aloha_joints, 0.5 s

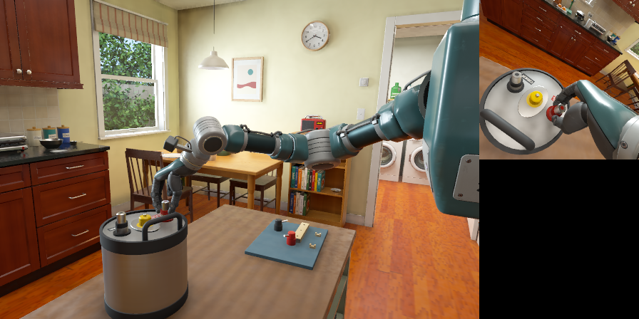R joints 60 29 -64 90 35 -75 64, 648 -38 1039, 2 15 -99, 99 -11 0, 17, tips 12 31 124, 23 61 125, 7 63 125, -10 43 56, -22 42 51. Torso joints 827. Base. Camera 147 521 1310, 46 -87 -19, -88 -47 2
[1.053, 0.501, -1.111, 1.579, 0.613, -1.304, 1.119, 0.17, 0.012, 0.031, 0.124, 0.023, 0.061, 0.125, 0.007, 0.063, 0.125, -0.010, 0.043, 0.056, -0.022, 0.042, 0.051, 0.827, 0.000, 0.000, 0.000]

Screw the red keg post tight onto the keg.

[1.049, 0.468, -1.110, 1.576, 0.550, -1.386, 1.232, 0.02, 0.021, 0.060, 0.111, 0.021, 0.047, 0.119, 0.006, 0.047, 0.117, -0.010, 0.043, 0.055, -0.021, 0.041, 0.051, 0.827, 0.000, 0.000, 0.000]
